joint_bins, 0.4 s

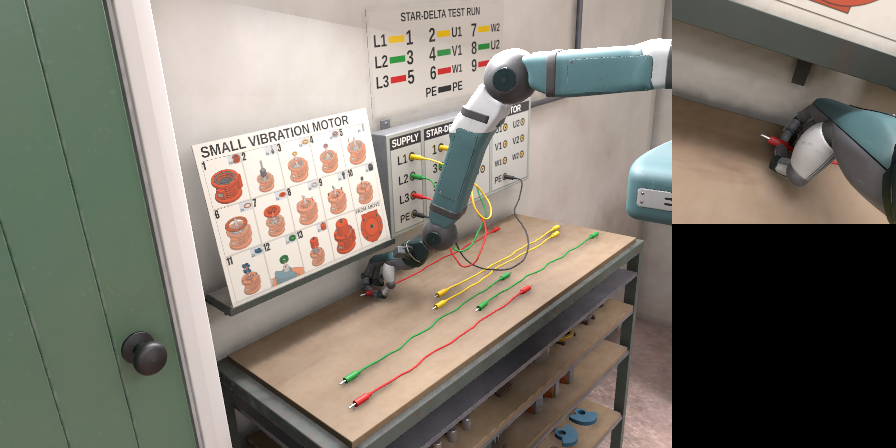R joints -16 82 80 -31 36, 677 215 872, 17 42 -89, 97 -20 9, 0, tips 19 34 106, 20 55 108, 7 43 66. Torso joints 870. Camera -183 1025 1472, 72 -61 -33, -66 -74 -9

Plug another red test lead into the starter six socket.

128 122 136 126 128 1 129 128 127 128 128 128 128 129 127 128
